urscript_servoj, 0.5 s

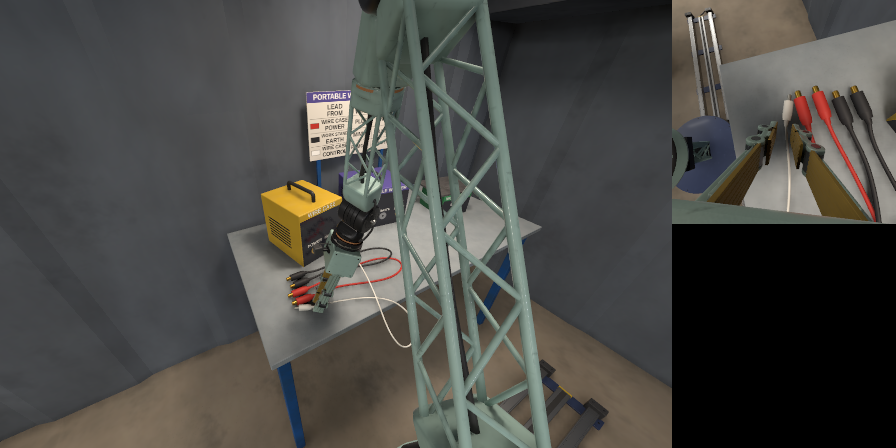R joints 19 30 136 54 26 -136, 554 -51 34, 9 34 -94, 92 -40 -6, 28. Torso joints 28. Base. Camera 58 166 678, 74 -41 -54, -49 -87 0
servoj([0.3234, 0.5225, 2.3717, 0.9411, 0.4468, -2.3694])
rq_move(215)
set_torso([0.028])
set_base([0.000, 0.000, 0.0000])

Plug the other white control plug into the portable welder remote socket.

servoj([0.2666, 0.5329, 2.3683, 0.9909, 0.4251, -2.3630])
rq_move(216)
set_base([0.000, 0.000, 0.0005])
